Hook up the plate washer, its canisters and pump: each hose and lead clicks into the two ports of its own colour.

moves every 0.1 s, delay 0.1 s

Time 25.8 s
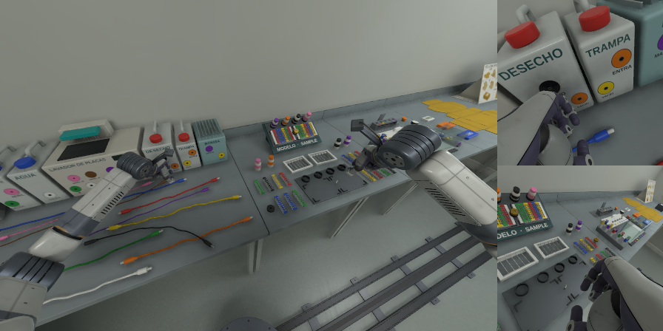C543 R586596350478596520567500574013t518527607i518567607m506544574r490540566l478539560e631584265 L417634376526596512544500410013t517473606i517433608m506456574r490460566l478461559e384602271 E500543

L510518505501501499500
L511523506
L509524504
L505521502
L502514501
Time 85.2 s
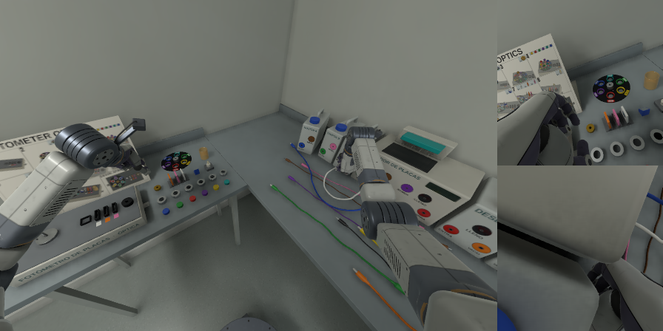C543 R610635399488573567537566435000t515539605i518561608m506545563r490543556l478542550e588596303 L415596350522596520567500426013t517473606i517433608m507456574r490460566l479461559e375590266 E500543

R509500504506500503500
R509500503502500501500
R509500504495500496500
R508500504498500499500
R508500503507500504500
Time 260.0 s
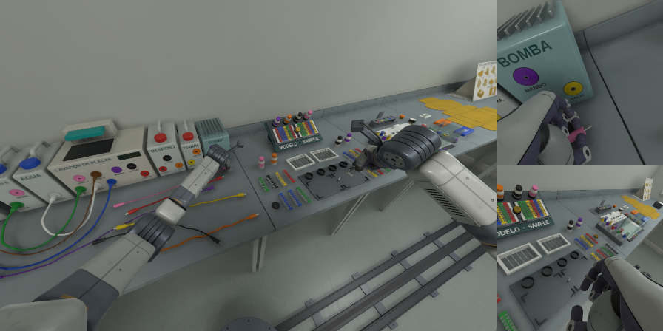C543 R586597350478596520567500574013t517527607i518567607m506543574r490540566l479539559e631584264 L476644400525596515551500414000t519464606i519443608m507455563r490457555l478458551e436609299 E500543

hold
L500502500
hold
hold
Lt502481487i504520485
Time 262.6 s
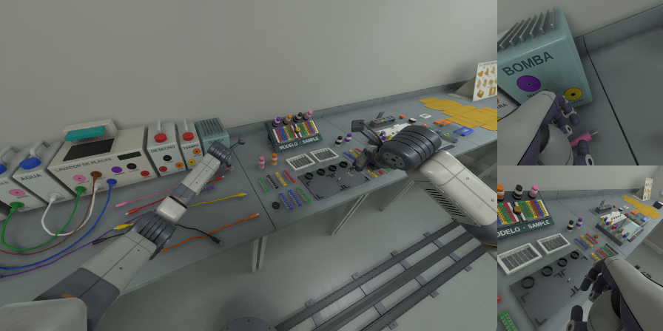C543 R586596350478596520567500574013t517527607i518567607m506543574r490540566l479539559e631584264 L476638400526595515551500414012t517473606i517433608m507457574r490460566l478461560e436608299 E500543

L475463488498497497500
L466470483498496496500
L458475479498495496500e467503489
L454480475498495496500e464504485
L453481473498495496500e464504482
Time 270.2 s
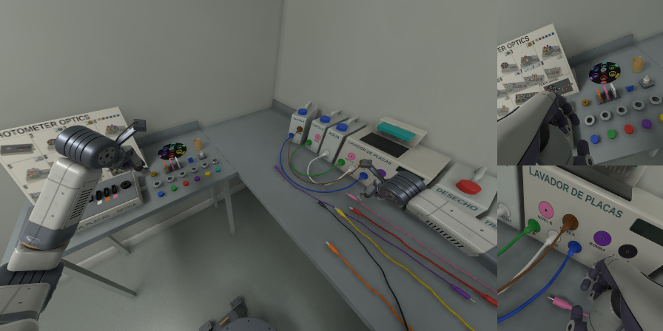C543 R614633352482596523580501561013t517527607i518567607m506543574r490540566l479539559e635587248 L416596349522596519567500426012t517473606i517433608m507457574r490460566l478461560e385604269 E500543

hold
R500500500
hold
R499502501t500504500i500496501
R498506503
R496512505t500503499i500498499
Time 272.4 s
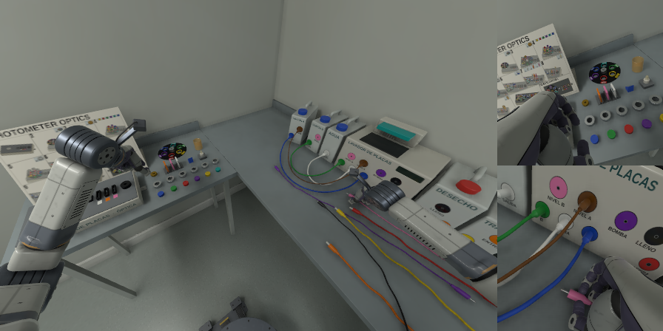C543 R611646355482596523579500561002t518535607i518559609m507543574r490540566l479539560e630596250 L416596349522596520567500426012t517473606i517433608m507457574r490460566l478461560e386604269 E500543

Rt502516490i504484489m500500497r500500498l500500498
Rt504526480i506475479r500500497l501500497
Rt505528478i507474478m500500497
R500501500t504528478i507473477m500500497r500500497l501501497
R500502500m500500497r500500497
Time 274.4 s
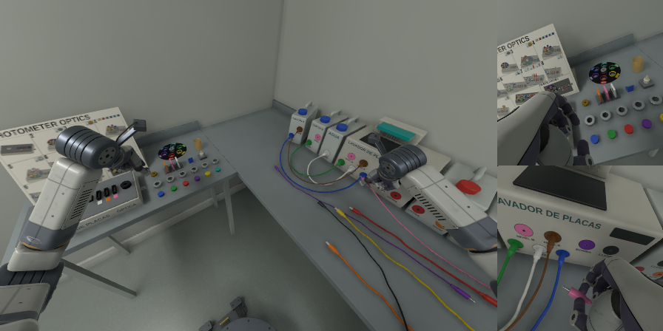C543 R612620355473594522594520528000t519538605i518559608m507545562r490542556l478541551e629592260 L416596349522596520567500426012t517473606i517433608m507457574r490460566l478461560e385604269 E500543

R491484513497518509500
R488490516498518510500
R486495519499517510500
R485499520500517510500e482502527
R486501520500517509500e487496523
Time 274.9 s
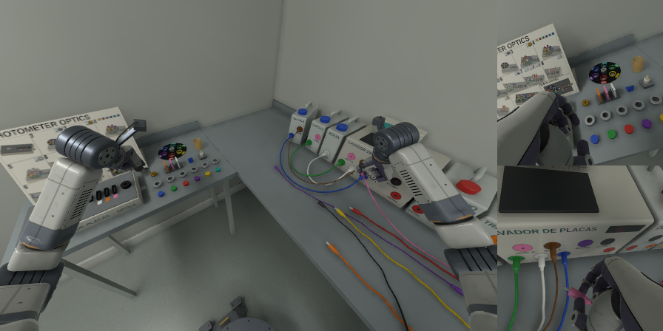C543 R606614362465589529593537498000t519538605i518559608m507545562r490543556l478541551e621595274 L416596349522596519567500426012t517473606i517433608m507457574r490460566l478461560e386604269 E500543

R488502517500515508500e490495518
R491501513501512506500
R493501509501508504500
R496501506501505502500
hold
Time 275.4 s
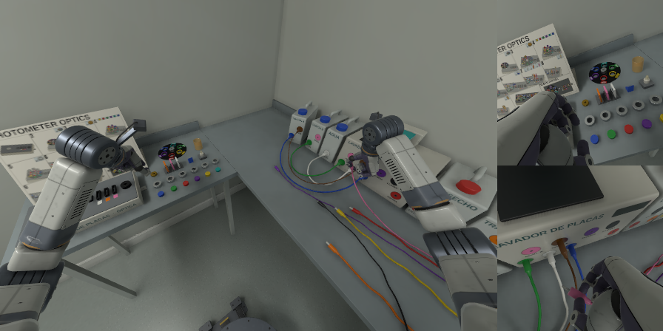C543 R601615370462585537586547479000t519538605i518559608m507545562r490543556l478541551e615594283 L416596349522596520567500426012t517473606i517433608m507457574r490460566l478461560e386604269 E500543

hold
hold
hold
hold
B503502502
B513508510
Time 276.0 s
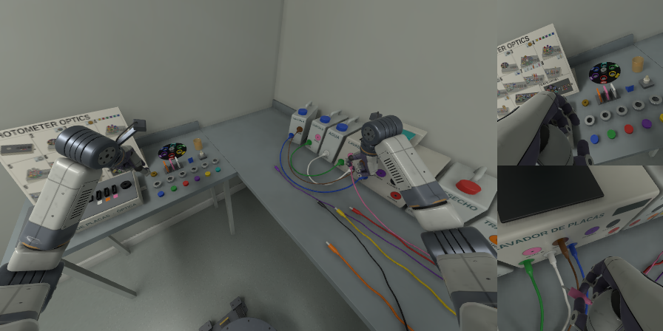C543 R601615370463585538585547478000t519538605i518559608m507545562r490543556l478541551e614595284 L416596349522596520567500426012t517473606i517433608m507457574r490460566l478461560e386604269 E500543

B526517522
R497501503499500500500 B537525531
B541526534
B538522530
B528516522
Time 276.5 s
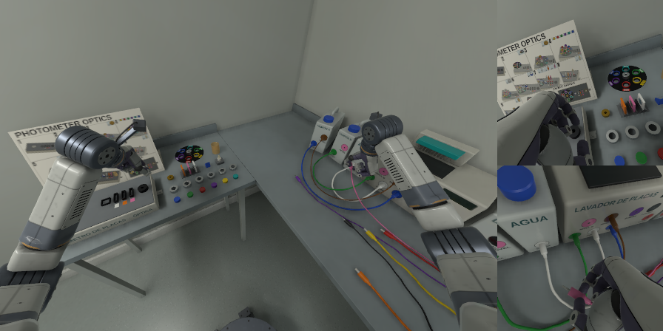C543 R601615370463585537585547478000t519538605i518559608m507545562r490543556l478541551e617595279 L416597349522596519567499426012t517473606i517433608m507457574r490460566l478461560e388604267 E500543

hold
hold
hold
hold
hold
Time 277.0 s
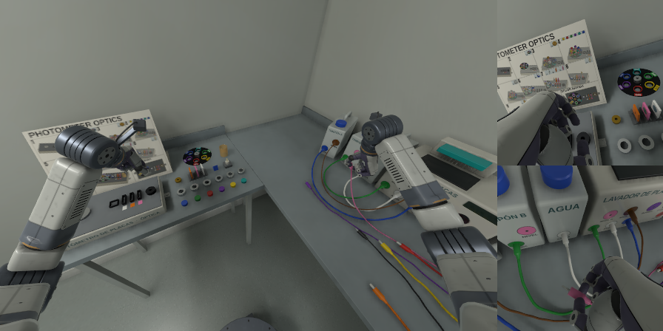C543 R600614370462585538585548478000t519538605i518559608m507545562r490543556l478541551e613595285 L416596350522596520567500426012t517473606i517433608m507457574r490460566l478461560e385604270 E500543

hold
R499500501
hold
hold
hold
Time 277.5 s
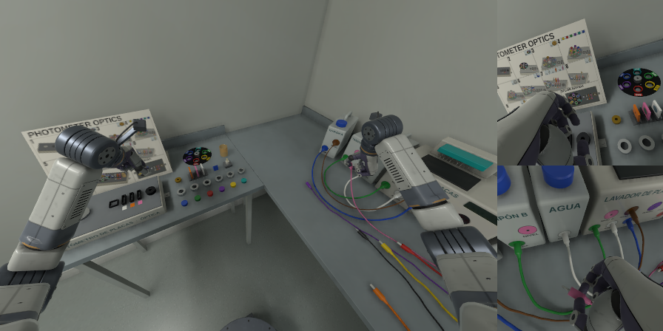C543 R600614370462585538585548478000t519538605i518559608m507545562r490543556l478541551e614595284 L416596349522596520567500426012t517473606i517433608m507457574r490460566l478461560e385604270 E500543

hold
hold
hold
hold
R500500502500502501500t503526479i507471475
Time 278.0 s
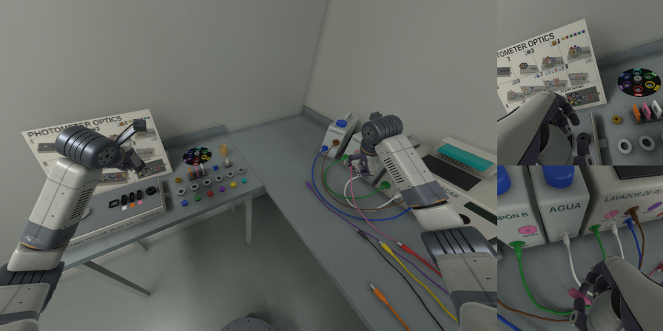C543 R600614370462585538585547478000t519538605i518559608m507545562r490543556l478541551e614595284 L416596349522596520567500426012t517473606i517433608m507457574r490460566l478461560e385604269 E500543

R500501504501504502500
R501502507501507504500
R502503509502510505500
R502504512503514507500
R501505514503516508500
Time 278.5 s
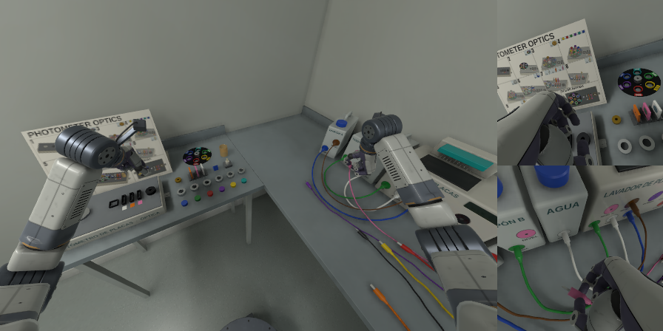C543 R601615374462582544579553470000t518538605i518559608m507545562r490543556l478541551e612595285 L416596349522596520567500426012t517473606i517433608m507457574r490460566l478461560e385604269 E500543

R501505515504516509500
R501505515505517508500
R501505515505517508500
R501505515505517508500
R502505516506517508500
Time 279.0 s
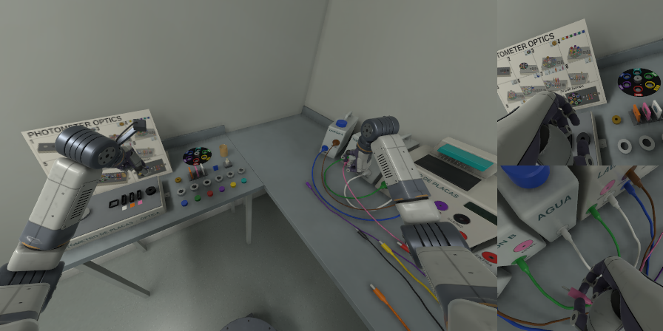C543 R602617382466572560559566454000t518538605i518559608m507545562r490543556l478541551e606598289 L416596349522596520567500426012t517473606i517433608m507457574r490460566l478461560e385604269 E500543

R502506515507517507500
R503507513507517506500
R504507512507517506500
R505507511507515505500
R505506508506513504500e498505498
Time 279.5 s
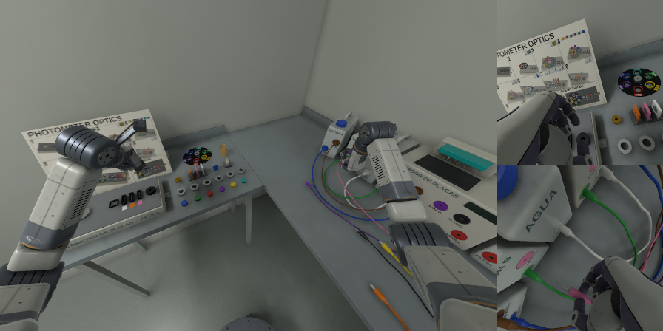C543 R604620389478561576536578448000t518538605i518559608m507545562r490543556l478541551e602601290 L416596349522596520567500426012t517473606i517433608m507457574r490460566l478461560e386604269 E500543

R505505505504509503500
R504503502503506502500
R502502501502503501500
hold
hold
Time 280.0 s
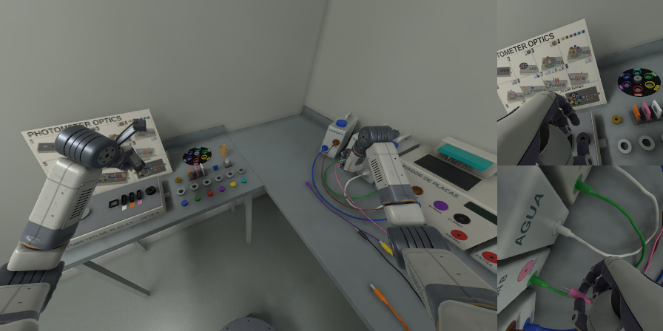C543 R606622391485556582526582449000t518538605i518559608m507545562r490543556l478541551e601603289 L416596349522596520567500426012t517473606i517433608m507457574r490460566l478461560e385604269 E500543

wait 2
R504499502
R510499505500499500500
R518498509500498500500
R523498512500497500500
R524498512
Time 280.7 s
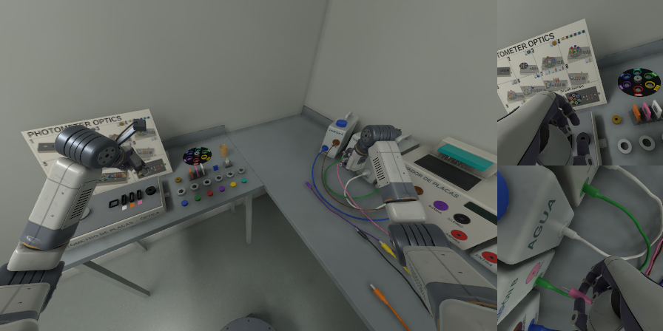C543 R609621393484556582527582449000t518538605i518559608m507545562r490543556l478541551e601601291 L416596349522596520567500426012t517473606i517433608m507457574r490460566l478461560e386604269 E500543

R522499511500499500500
R516500508
R512499507500500501500
R507500504499501501500
R505499503
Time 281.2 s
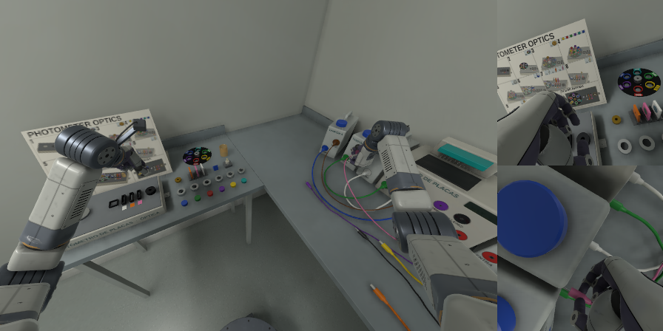C543 R619621398482556581528582450000t518538605i518559608m507545562r490543556l478541551e602594295 L416596349522596520567500426012t517473606i517433608m507457574r490460566l478461560e386604269 E500543

hold
hold
hold
hold
hold
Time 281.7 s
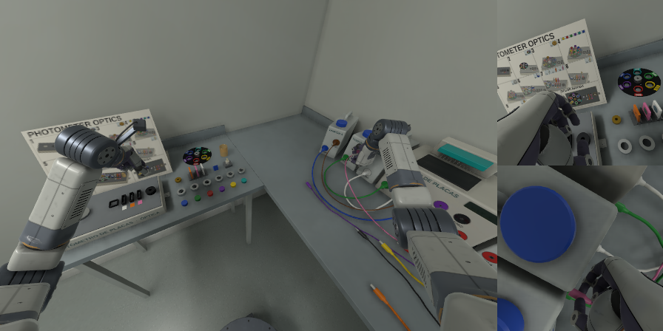C543 R620621399482556581527582449000t518538605i518559608m507545562r490543556l478541551e602593296 L416596349522596519567500426012t517473606i517433608m507457574r490460566l478461560e385604269 E500543

R502500501497500498500t503526480i507471474
R505500503490501496500
R507500505484502494500
R508499506481503493500
R507499505488503497500
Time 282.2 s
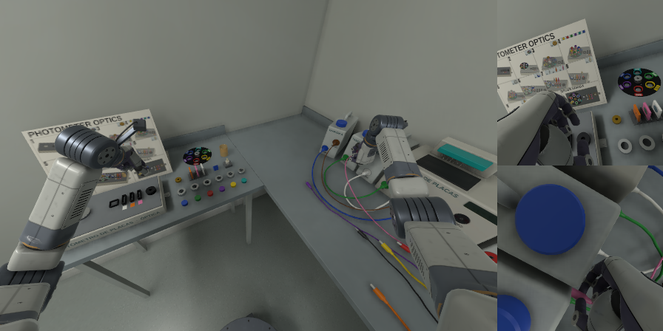C543 R621621400485566574530574440000t516539605i518559608m507545562r490543556l478541551e599586302 L416596349522596520567500426012t517473606i517433608m507457574r490460566l478461560e386604270 E500543

R505499503501503504500
R505500501512502508500t505524481i508469473
R507500501516501510500
R507500502510501506500
R506500503498501499500
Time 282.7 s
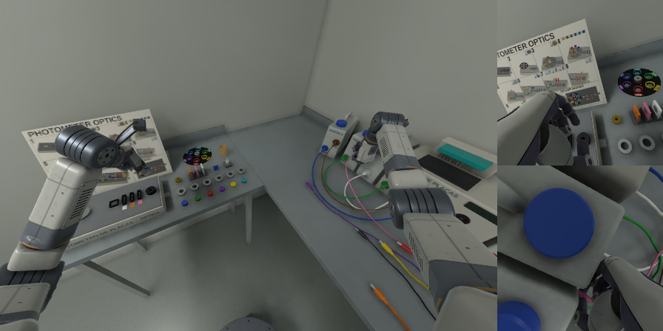C543 R622621401484563576523577440000t516540605i518561607m507545562r490543556l478541551e599585303 L416596349522596520567500426012t517473606i517433608m507457574r490460566l478461560e386604270 E500543

R506500504488500493500
R506500505483500491500
R507499504490500494500t506523483
R507500502503500501500
R508500501513500506500
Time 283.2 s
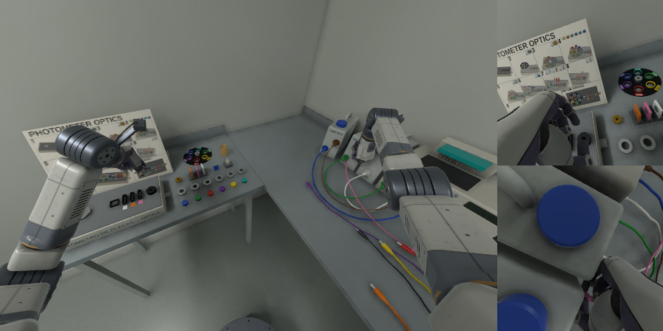C543 R623621401489574566527566430000t514541604i518562607m507545562r490543556l478541551e594573310 L416596349522596520567500426012t517473606i517433608m507457574r490460566l478461560e386604270 E500543

R509500500517500508500t508523480i508469477
hold
R507500502498499499500
hold
R507500503503500501500
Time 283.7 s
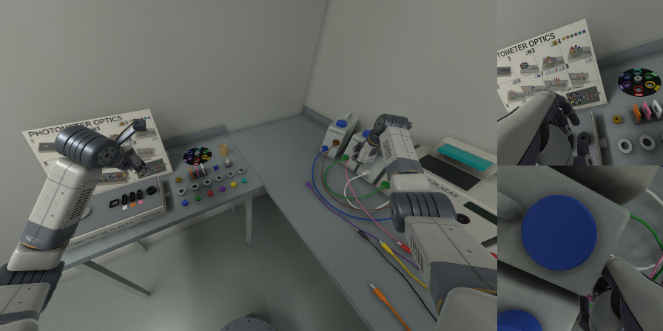C543 R623621401484563576522578441000t513541604i518561607m507545562r490543556l478541551e599584303 L416596349522596520567500426012t517473606i517433608m507457574r490460566l478461560e386604270 E500543

R508500502510500504500
hold
R508500501503500501500
hold
hold
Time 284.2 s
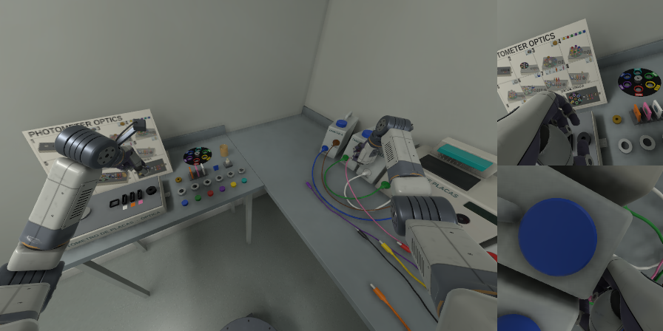C543 R623621402482558580520581445000t513541604i518561607m507545562r490543556l478541551e600587301 L416596349522596520567500426012t517473606i517433608m507457574r490460566l478461560e386604270 E500543

hold
R501500499
R499499498
hold
hold
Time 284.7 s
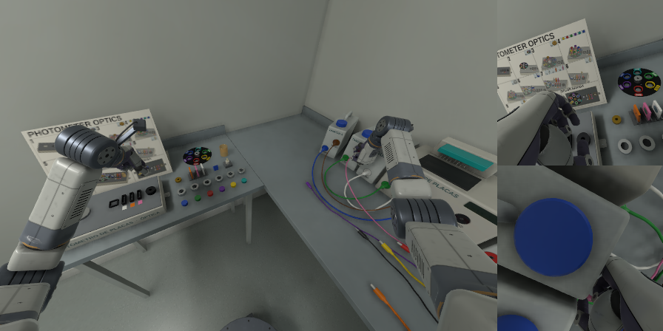C543 R622621401483557580520582446000t514541604i518561607m507545562r490543556l478541551e600589300 L416596349522596519567500426012t517473606i517433608m507457574r490460566l478461560e386604269 E500543

hold
hold
hold
hold
hold
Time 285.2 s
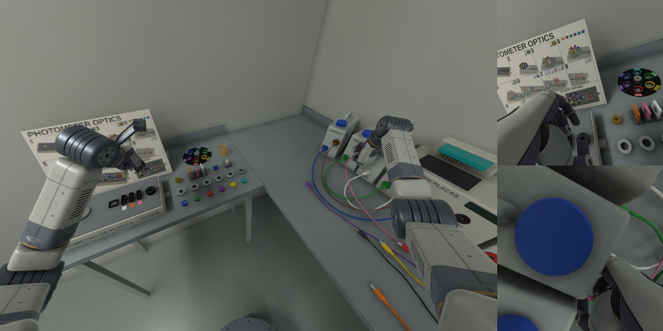C543 R622621401482557580520582446000t514541604i518561607m507545562r490543556l478541551e600589299 L416596349522596519567500426012t517473606i517433608m507457574r490460566l478461560e385604269 E500543

hold
hold
hold
hold
hold
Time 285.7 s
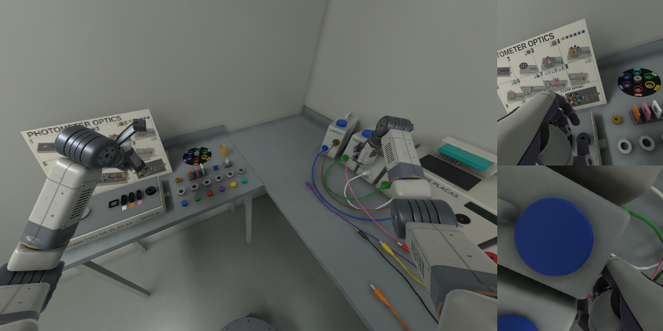C543 R622621400482557580520582446000t514541604i518561607m507545562r490543556l478541551e600589299 L416596349522596519567500426012t517473606i517433608m507457574r490460566l478461560e385604269 E500543

hold
hold
hold
hold
hold
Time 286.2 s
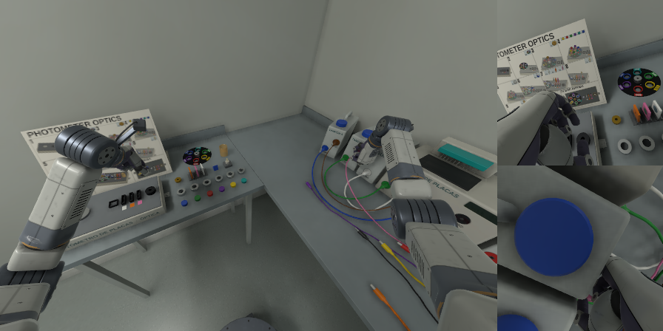C543 R622621400482557580520582446000t514541604i518561607m507545562r490543556l478541551e600589299 L416596349522596519567500426012t517473606i517433608m507457574r490460566l478461560e386604269 E500543

hold
Rt504515490i504481490
Rt500501499i500497499
R500498500t500498500i500502500
Rt501497500i500504500
Rt501490500i499507499m500499502r500499502l500499501
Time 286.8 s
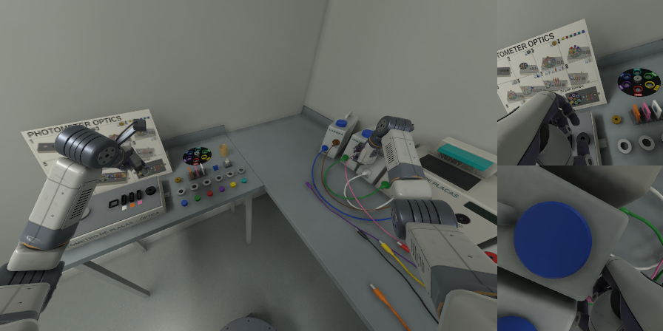C543 R623621400483557580520582446000t514539605i518562608m507545562r490543556l478541551e600589300 L416596349522596520567500426012t517473606i517433608m507457574r490460566l478461560e385604270 E500543

Rt502488502i499507499m500498507r500499504l500499504
Rt502491503i499506500m500498507r500498508l501498506
Rt502496502i500500501m500499507r500499506
Rt501499500i500496501m500500505l500500502
R500501500m499500504r500500502l500500502
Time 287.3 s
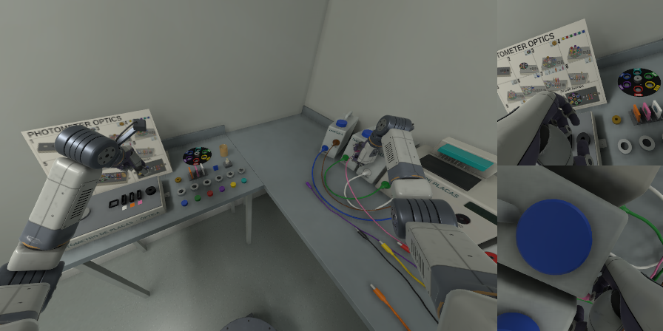C543 R622620401483557580520582446014t516528607i517571607m507543570r490540562l479539556e600589300 L416596349522596520567500426012t517473606i517433608m507457574r490460566l478461560e386604269 E500543

Rr500500502
Rr500500502
R499498497r500500502l501500502
R498495493m500501501
R495490487
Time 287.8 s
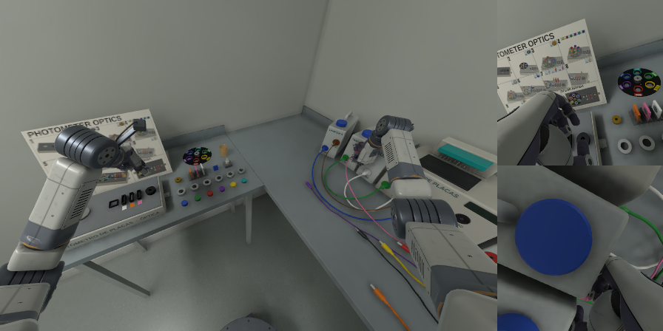C543 R622620400482557580520582446013t517528606i517567608m506543573r490540565l478539558e600589299 L416596349522596519567500426012t517473606i517433608m507457574r490460566l478461560e386604269 E500543

R491484482500499499500
R488478480501496498500
R486475482502493495500
R488475485503490493500
R492478490504487491500
